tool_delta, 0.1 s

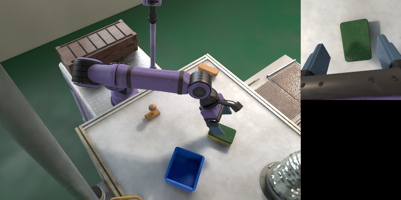R 259 773 456, 53 80 -28, -45 -1 -89, 88. Camera 856, -1 81 58, 100 1 0

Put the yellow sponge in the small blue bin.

R482508524500501501500
